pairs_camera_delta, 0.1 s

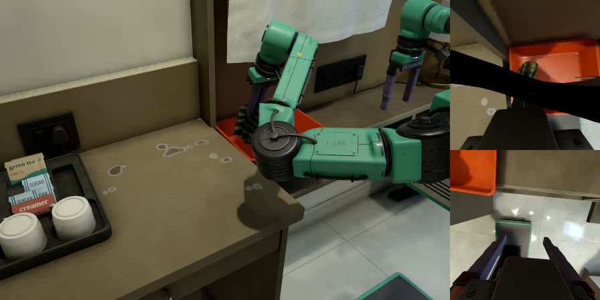R 463 -133 1030, 1 83 56, 85 -29 43, 80. L 75 -108 1034, -20 64 74, 87 -24 44, 6. Camera 644, 0 -83 -56

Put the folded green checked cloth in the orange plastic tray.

R: position x=+0 y=+0 z=+0 | L: position x=+15 y=+16 z=+28 rotation rx=-0.1 ry=+0.3 rz=+0.2 grip=-1
